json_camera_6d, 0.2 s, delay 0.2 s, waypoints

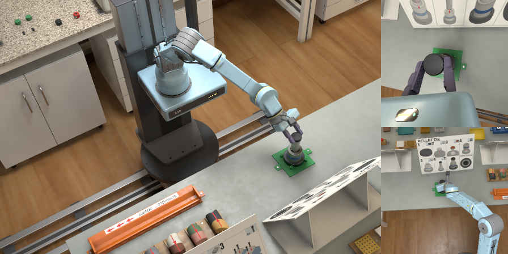R 373 45 1847, 57 79 21, -69 60 -40, 39. Camera 1649, -8 -62 -78
{"arm": {"position": [0.373, 0.045, 1.847], "rotation": [0.444, -0.086, -0.892, -0.691, 0.601, -0.402], "gripper": 0.039}}

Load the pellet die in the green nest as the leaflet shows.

{"arm": {"position": [0.373, 0.047, 1.850], "rotation": [0.442, -0.087, -0.893, -0.690, 0.603, -0.401], "gripper": 0.030}}
